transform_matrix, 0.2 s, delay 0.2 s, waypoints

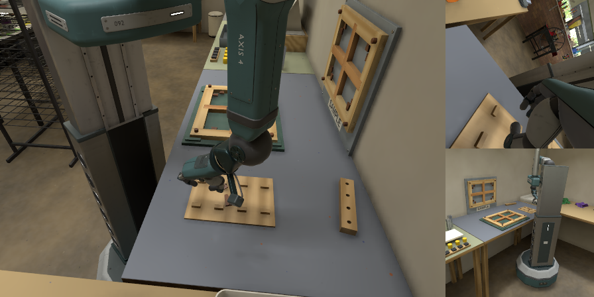R 320 29 883, -17 30 -94, -87 -50 0, 16, tips 18 25 106, 17 69 107, 6 44 74. Base. Camera 685 -260 1366, -57 54 -62, 69 73 1
matrix: 0.468 -0.866 -0.174 0.320 -0.812 -0.499 0.302 0.029 -0.348 0.000 -0.937 0.883; gripper: 0.016; thumb: 0.018 0.025 0.106; index: 0.017 0.069 0.107; middle: 0.006 0.044 0.074
base: 0.000 0.000 0.000

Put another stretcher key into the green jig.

matrix: 0.464 -0.870 -0.170 0.319 -0.813 -0.494 0.308 0.028 -0.352 -0.004 -0.936 0.883; middle: 0.007 0.044 0.073
base: 0.036 0.003 0.161
